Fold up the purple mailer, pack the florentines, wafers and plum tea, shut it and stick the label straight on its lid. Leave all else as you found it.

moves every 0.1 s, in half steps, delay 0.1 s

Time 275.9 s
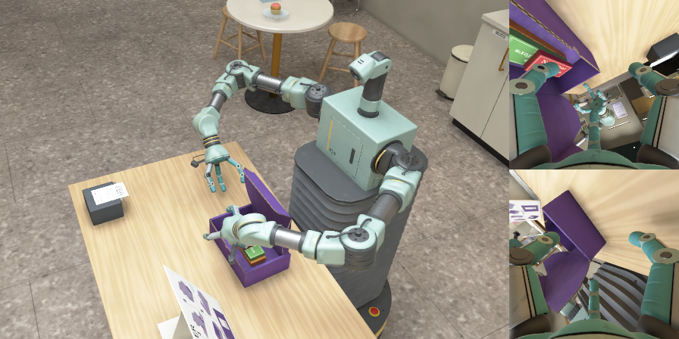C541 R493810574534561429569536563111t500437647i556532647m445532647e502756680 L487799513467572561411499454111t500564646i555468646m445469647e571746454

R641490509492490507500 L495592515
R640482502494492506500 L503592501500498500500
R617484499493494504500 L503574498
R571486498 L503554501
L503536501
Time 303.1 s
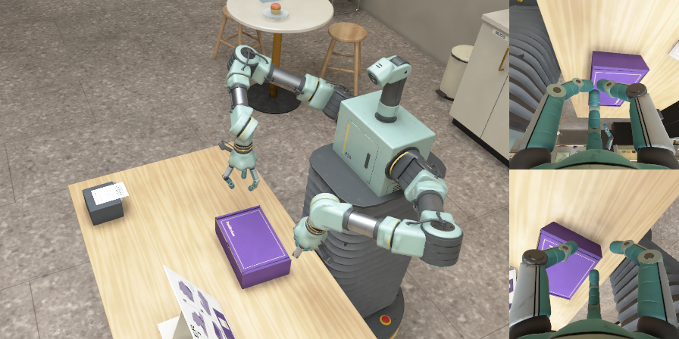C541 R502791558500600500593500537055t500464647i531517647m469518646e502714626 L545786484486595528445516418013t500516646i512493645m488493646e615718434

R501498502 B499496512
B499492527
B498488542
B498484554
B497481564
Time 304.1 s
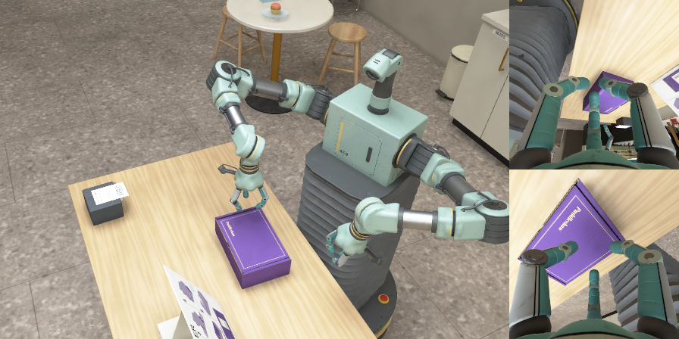C541 R508791530500600500573500568055t500464647i531517647m469518646e483714594 L576786477476595521479516403017t500517647i515492646m486492647e659718456

B498479571
B498482561
B498486550
B498489537
B499493522
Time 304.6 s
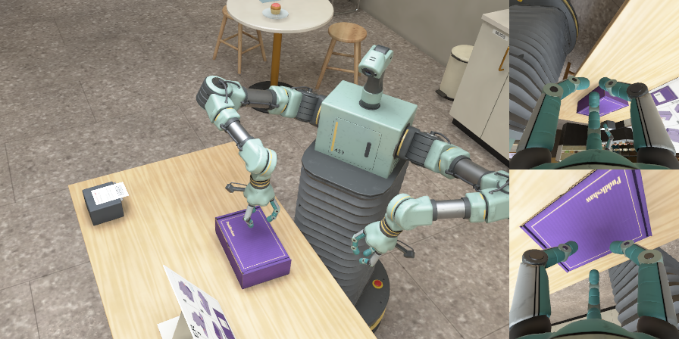C541 R516791517500600500558500581055t500464647i531517647m469518646e479714574 L592786478473595515499516401017t500517647i515492646m486492647e678718474

hold
hold
hold
hold
hold
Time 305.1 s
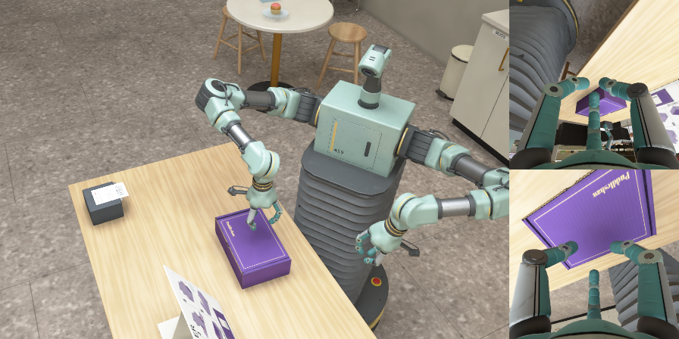C541 R516791516500600500557500582055t500464647i531517647m469518646e478714573 L594786478473595515500516401017t500517647i515492646m486492647e679718476

hold
R462504515509488499500
R424510528519476501500
R392516537526466501500
R387518540528464500500
R388518542528464500500
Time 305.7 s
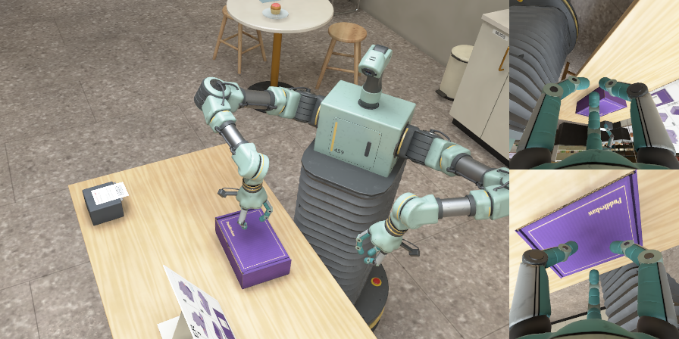C541 R504793520499599511545491589055t500464647i531517647m469518646e476715576 L593786478473595515500516401017t500517647i515492646m486492647e679718476

R388516542528464500500
R390516541529464502500e494520497
R389516539529464502500e490534494
R390518541529464502500e487544494
R389518539526464501500e491538492
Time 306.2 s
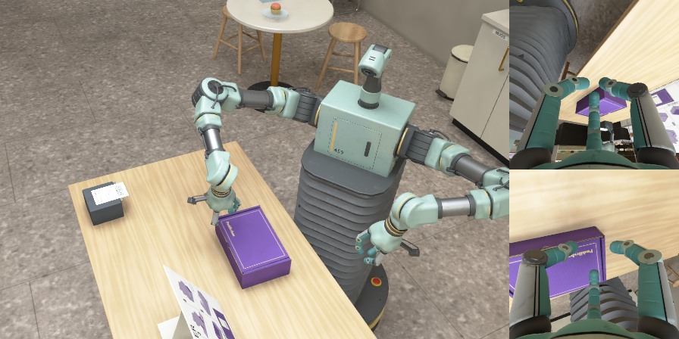C541 R479797529494595531521471593055t500464647i531517647m469518646e474719577 L593786478473595515500516401017t500517647i515492646m486492647e679718476

R390518541526464501500e491540489
R390518541529464502500e495540487
R392518541529462502500e495542484
R391518540529462502500e497542483
R391516540528462500500e499538482
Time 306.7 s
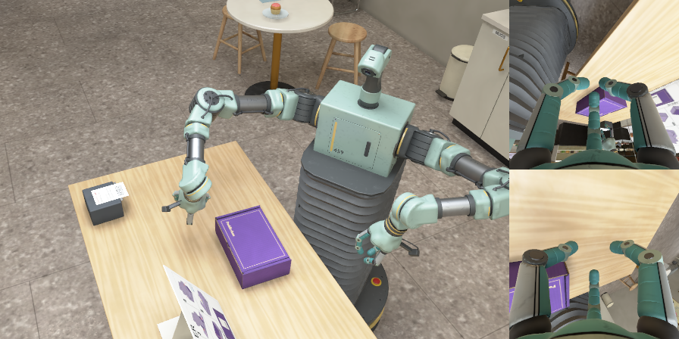C541 R454802537483587547497452588055t500464647i531517647m469518646e472727576 L593786478473595515500516401017t500517647i515492646m486492647e679718476

R390518541529464502500e498546485
R390518541529464502500
R390518541527464503500
R390516541526462501500e501544481
R392516541526462501500e497554488
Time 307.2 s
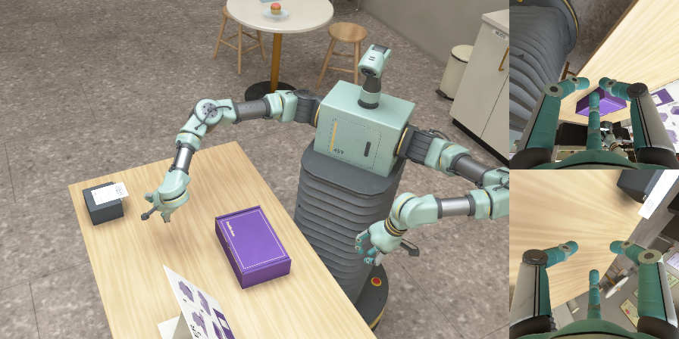C541 R429806546469576557475435572055t500464647i531517647m469518646e472736573 L593786478473595515500516401017t500517647i515492646m486492647e679718476

R392518541528462500500e501558486
R398518540526466501500
R429510529520476502500
R465504516
R493498504
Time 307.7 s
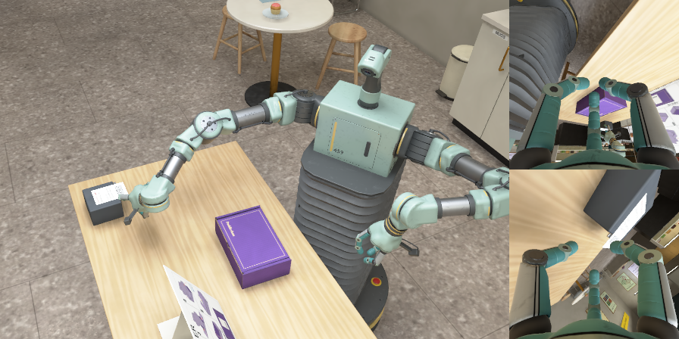C541 R407809553454564562461423551055t500464647i531517647m469518646e472745572 L593786478473595515500516401017t500517647i515492646m486492647e679718476

R503496501498498501500
hold
hold
hold
hold
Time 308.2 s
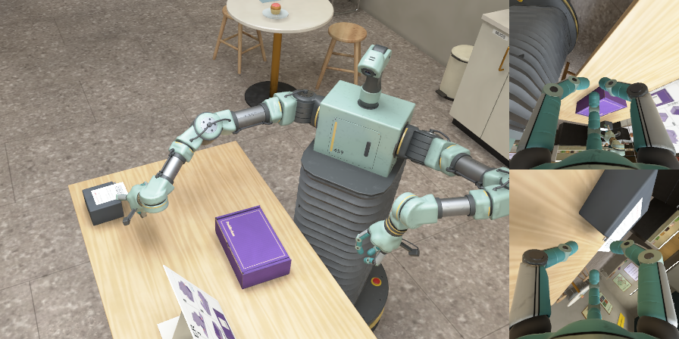C541 R407809553453564561461423551055t500464647i531517647m469518646e472744572 L593786478473595515500516401017t500517647i515492646m486492647e679718476

hold
hold
R504496502
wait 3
R490498515t500506500i495498500m504498500
R479500528
R468504541t500506500i495498500m504498500
R468506544t500506500i495497500m504498500
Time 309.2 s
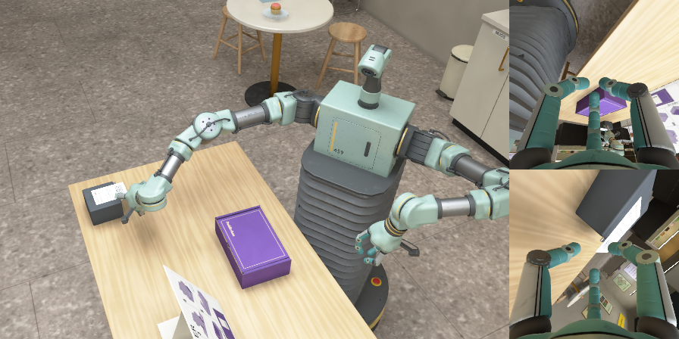C541 R404810556453564561461423551046t500470647i527516647m473516646e471745574 L593786478473595515500516401017t500517647i515492646m486492647e679718476

R468506544t500506500i496497500m504498500
R470504540t500506500i496497500m504498500
R479500528t500506500i495497500m504498500
R490498515t500506500i495497500m504497500
R500496504500498500500t500506500i495497500m504497500
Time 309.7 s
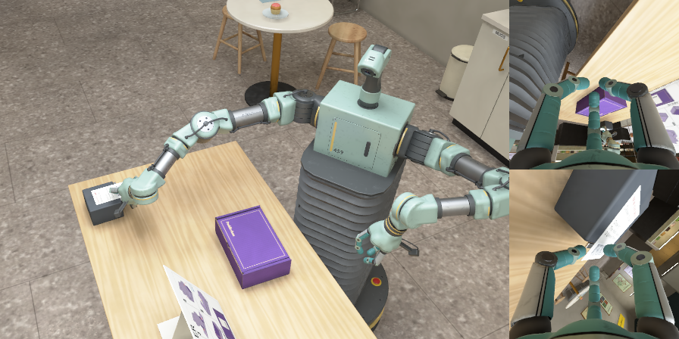C541 R398811563453564561461424551030t500479647i520511647m478513646e469747577 L593786479473595515500516401017t500517647i515492646m486492647e679718476

R504496502t500506500i495497500m504497500
Rt500506500i495497500m504498500
Rt500506500i495497500m504498500
Rt500506500i495497500m504498500
Rt500506500i495497500m504498500
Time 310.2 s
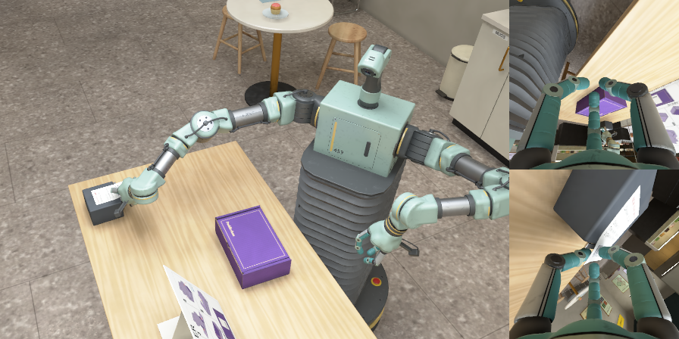C541 R398811563453564560460423551013t500489647i512507647m484509647e469747578 L593786479473595515500516401017t500517647i515492646m486492647e679718476

Rt500506500i495497500m504498500
Rt500506499i495497499m504497500
Ri494496499m504497500
Rt500502499i494495499m504497500
Rt500503498i497497498m501499499
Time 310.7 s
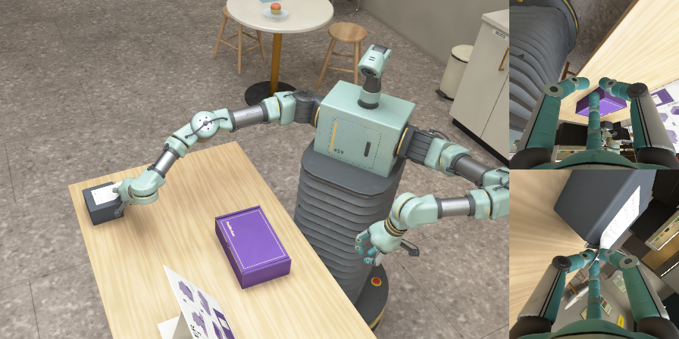C541 R398811563453564560460423551004t500492648i508507648m489506647e469747578 L593786479473595515500516401017t500517647i515492646m486492647e679718476

Rt500507497i495495496m504497497
Rt500510495i492493493m507495495
R504494502t500511494i490490492m509494494
R513480506i492490494m508494495
R522462510i494490495m506494496
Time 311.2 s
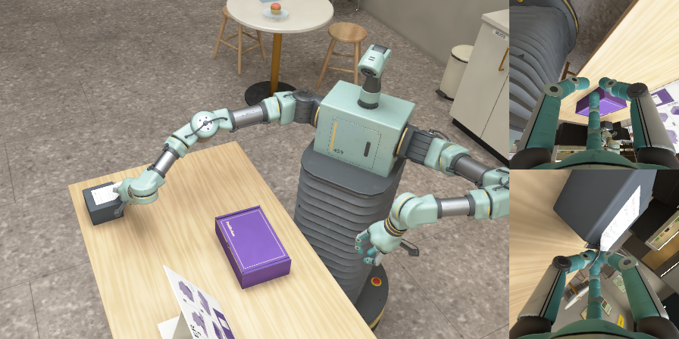C541 R398811563453564560460423550000t500494647i505506646m492506645e469746578 L593786478473595515500516401017t500517647i515492646m486492647e679718476

R526446513m505494497
R523438512
R517438509
R513438506
R508438502
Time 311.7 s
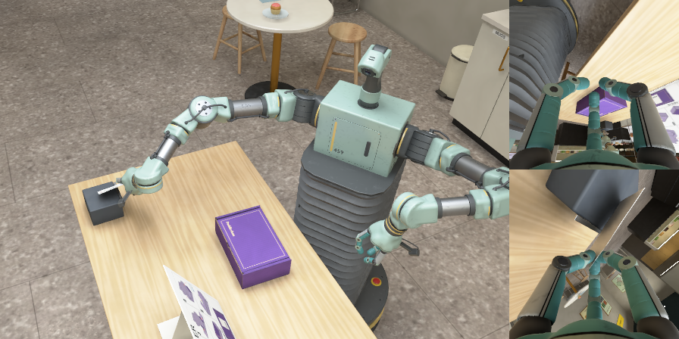C541 R402799565453564560460424551000t500494647i505506646m492505645e468735585 L593786479473595515500516401017t500517647i515492646m486492647e679718476

R506438503
R504436502i495490496m504494497
R504440502
R503456501
hold
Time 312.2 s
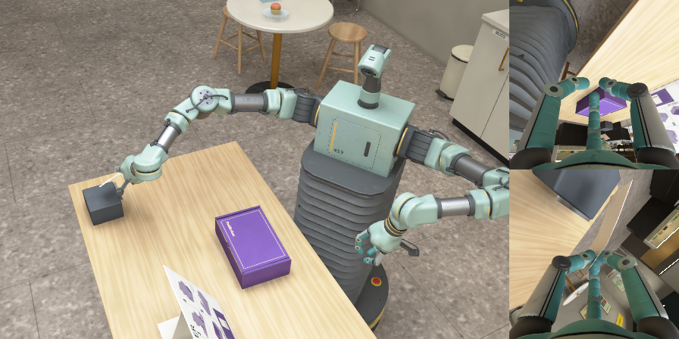C541 R403787566453565560460424551000t500493647i505505646m492505645e469728586 L593786479473595515500516401017t500517647i515492646m486492647e679718476

hold
Rt500511494i496490495m504494497
hold
R505494501500502500500 L499498503
R520488495491512496500 L490498506500502500500
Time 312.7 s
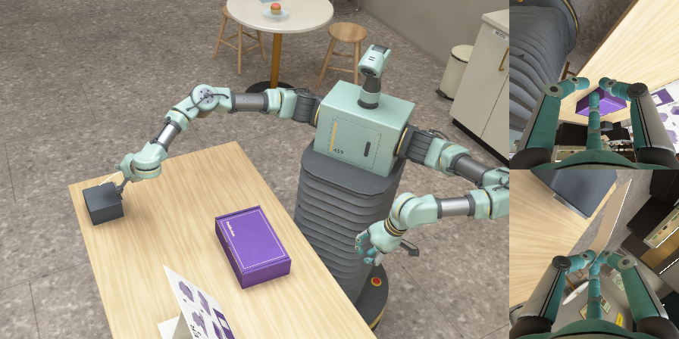C541 R403786565454564561460424551000t500494647i505505646m492505645e469727586 L593786479473595515500516401017t500517647i515492646m486492647e679718476

R540480489484526493500e505502488 L478500510500506500500
R554474481476536491500i497489496m503494498e505498485 L470500513500508500500
R560472479476540491500e506496483 L466502513500508500500
R560472479477540492500 L466502513500508500500
R562472480478542494500 L466500513500508500500
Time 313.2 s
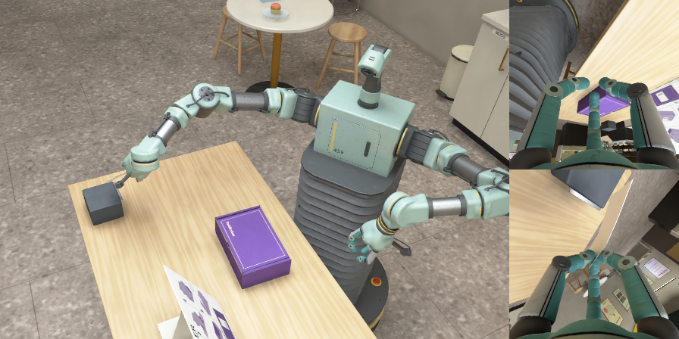C541 R413782562471575559470434569000t500493647i505505646m492505645e470725585 L587787481474595517495516401017t500517647i515492646m486492647e672717474

R562472480479542496500 L469500514498508501500
R564472479480544498500 L467500515498508501500
R564472479483544498500 L467500515500508500500
R564474479483544498500 L466500513500508500500
R561476478484544500500t500512493i497491496m502494497 L468500512501510502500
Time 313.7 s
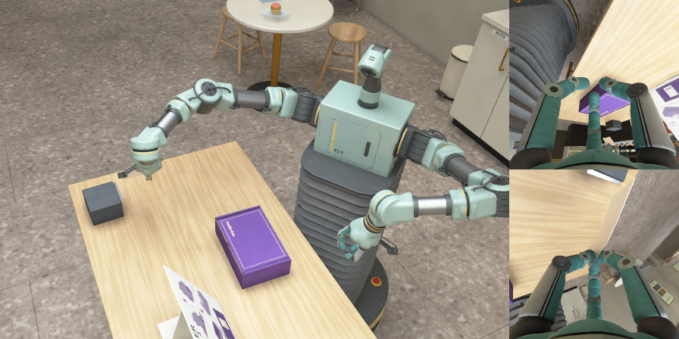C541 R427777557491584553494446584000t500493647i505505646m492505645e471721585 L579787483475595518489516402017t500517647i515492646m486492647e663717472

R561476478485544502500 L468502512501510502500
R563478477488546503500 L467502515500508500500
R564480479488546503500 L467500515500508500500
R563480477490546503500 L467500515498508501500
R561482478490546503500 L468500512498508501500
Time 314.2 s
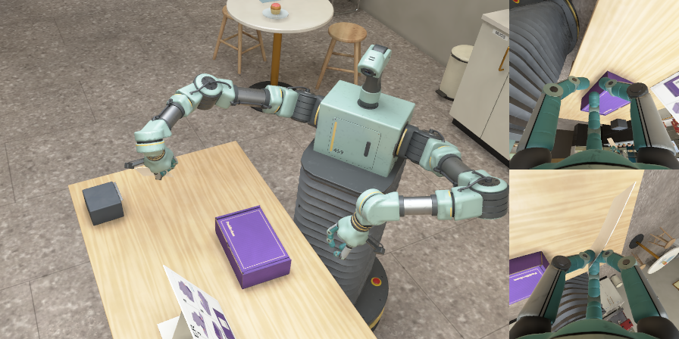C541 R441773551508590544527456586000t500493647i505505646m492505645e471719588 L571788486476595520482516403017t500517647i515492646m486492647e655717471

R560484477493546504500 L468500512500508500500
R560486477495546503500 L468500512500508500500
R560488477497548502500 L466500513501508502500
R559488475499548503500e501502495 L467502515500508500500
R558492476499548503500e500504496 L467502515500508500500
